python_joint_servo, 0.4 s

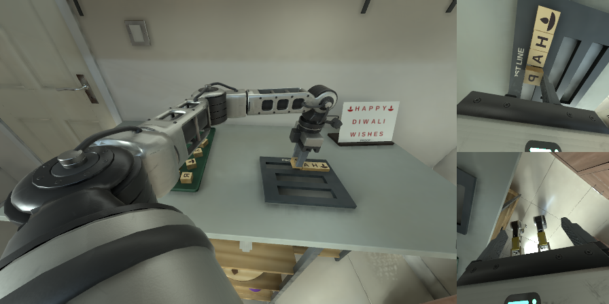R joints 103 36 -80 108 -74 103 -105, 386 -116 184, 0 0 -100, 0 -100 0, 110. L joints 87 40 -85 77 -93 93 -6, 532 238 53, 0 0 -100, -68 -73 0, 33. Torso joints 347. Base. Head 52 37. Camera 93 68 394, 49 63 -61, 79 -62 0
right.servo_j([1.800, 0.624, -1.396, 1.883, -1.292, 1.802, -1.830])
right.gripper.move(0.110)
left.servo_j([1.523, 0.691, -1.490, 1.344, -1.617, 1.616, -0.096])
left.gripper.move(0.033)
torso.move(0.347)
base.move(0.000, 0.000, 0.000)
head.move(0.907, 0.651)

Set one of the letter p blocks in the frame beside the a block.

left.servo_j([1.496, 0.685, -1.498, 1.336, -1.633, 1.585, -0.099])
left.gripper.move(0.020)
